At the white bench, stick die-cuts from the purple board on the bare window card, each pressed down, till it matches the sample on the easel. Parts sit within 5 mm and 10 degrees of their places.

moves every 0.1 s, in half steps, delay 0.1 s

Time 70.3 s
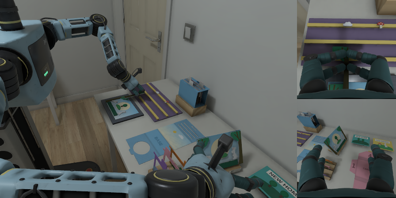C533 R543584310563551558568500426112t519434631i519566631m481566631r481434631e432554287 L493632464554580528545500411000t519506608i519493608m481491610r481509610e434552510

L474500371
L472508375
L476512384
L480516410
L484516440
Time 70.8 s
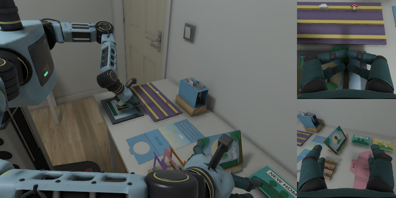C533 R543584310563551558568500426112t519434631i519566631m481566631r481434631e432554287 L487633437553580528545501411000t519506608i519493608m481491610r481509610e445558490

L491510471
hold
L498500498
hold
hold
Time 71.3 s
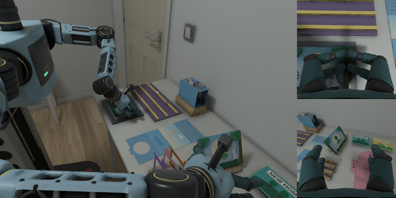C533 R543584310563551558568500427112t519434631i519566631m481566631r481434631e432554287 L486635429553580528545500411000t519506608i519493608m481491610r481509610e447561483

L496506503
L494512503
L494514503
L496512503t500500499
Lt500502500i500499500m500501498r500500498
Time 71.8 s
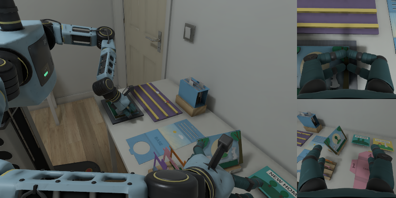C533 R543584310563551558568500427112t519434631i519566631m481566631r481434631e432554287 L485637429553580527545500411000t519506608i519493608m481491610r481509610e447562483

Lt500506501i500495501m500497499r500504499
Lt500508501i500492501m500494500r500506500
Lt500507500m500494500r500506500
Lt500504500
Lr500502500
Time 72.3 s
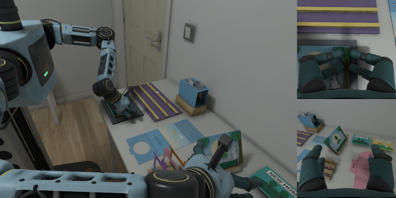C533 R543584310563551558568500427112t519434631i519566631m481566631r481434631e432554287 L485638429553580527545500411013t519514609i519486609m481486609r481514609e447562483

hold
L498498500
L498492500
L498486500
L503486495
L506490489
L508498487
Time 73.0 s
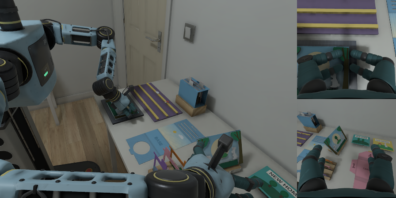C533 R543584310563551558568500427112t519434631i519566631m481566631r481434631e432554287 L485636429554580527545500411014t519515609i519485609m481485609r481515609e447561483

L506502487
L503506491
L500508498
L499510504
L499512508
